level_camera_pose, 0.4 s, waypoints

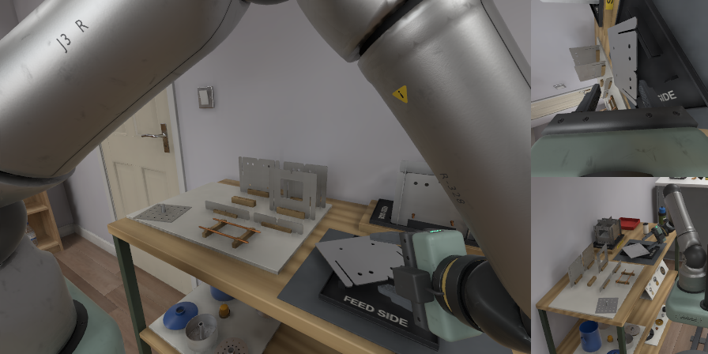R 182 241 321, -19 42 89, 9 91 -41, 70. Base. Camera 304, -1 29 96, 100 2 0
R546560330481542589509591459070 B500500500

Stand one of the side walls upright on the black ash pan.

R544563337
